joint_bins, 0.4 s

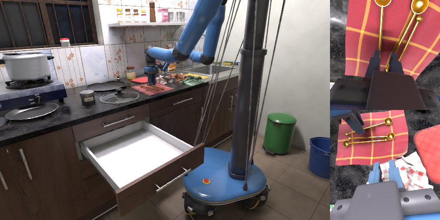R joints 35 4 106 45 -105 -77, 470 -306 912, 38 56 -73, 83 -56 0, 19. L joints -38 32 63 0 -95 4, 506 -123 841, 0 0 -100, -56 -83 0, 22. Torso joints 698. Base. Camera 61 1174 1182, 25 -90 -37, -97 -25 -4

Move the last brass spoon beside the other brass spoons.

128 128 128 128 128 128 51 133 136 114 128 133 141 61 128 128 128 128
